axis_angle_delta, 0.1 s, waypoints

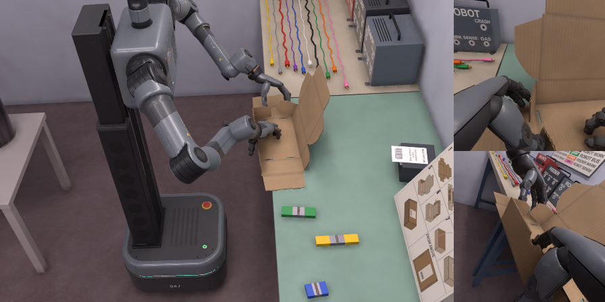R 415 -55 810, 2 14 -99, 65 75 12, 96, tips 18 -16 121, 29 103 125, 6 109 123, -18 102 121. L 477 110 848, 9 -64 -77, -98 -21 6, 66, tips 17 -7 124, 27 -88 125, 6 -89 125, -16 -90 121. Base. Camera 404 -1509 2181, -6 72 -69, 100 1 -7

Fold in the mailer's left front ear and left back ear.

right position: 0.2 -0.3 -1.2; rotation: -0.49 0.80 -0.34 3.4; thumb: 0.0 0.2 0.0; index: 0.0 0.2 -0.1; middle: 0.0 -0.2 0.2; ring: 0.0 -0.1 0.0
left position: 0.1 -0.7 -0.2; rotation: -0.23 0.79 -0.57 0.7; gripper: 6.9; thumb: 0.0 0.2 -0.1; index: 0.0 -0.2 0.0; middle: 0.0 -0.1 0.0; ring: 0.0 0.1 0.0
base: 0.0 0.0 0.0
